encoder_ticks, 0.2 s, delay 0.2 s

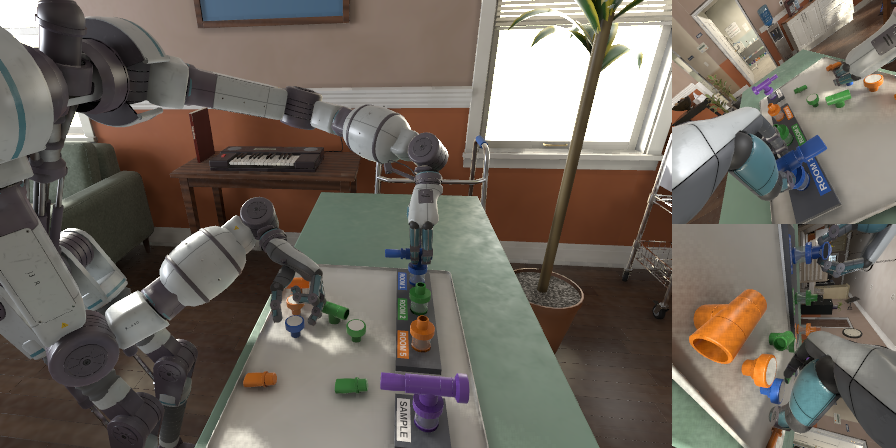R joints 25 1 -47 113 -62 -105 5, 505 -48 50, 0 -80 -60, 100 -1 0, 35, tips 22 20 153, 21 96 154, 9 55 92. L joints 92 41 -82 78 110 -60 -64, 771 145 107, 1 -3 -100, -2 100 -3, 19, tips 22 -37 153, 30 -76 154, 6 -76 154. Torso joints 485. Base. Camera 702 -713 592, -14 89 -43, 99 14 -3
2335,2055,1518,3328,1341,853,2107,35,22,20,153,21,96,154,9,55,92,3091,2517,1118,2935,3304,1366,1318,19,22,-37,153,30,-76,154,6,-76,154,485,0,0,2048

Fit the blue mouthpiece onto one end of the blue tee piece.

2331,2060,1521,3323,1346,862,2117,35,22,20,153,21,96,154,9,55,92,3089,2517,1119,2934,3306,1367,1315,4,27,-63,144,30,-59,148,6,-67,150,485,0,0,2048
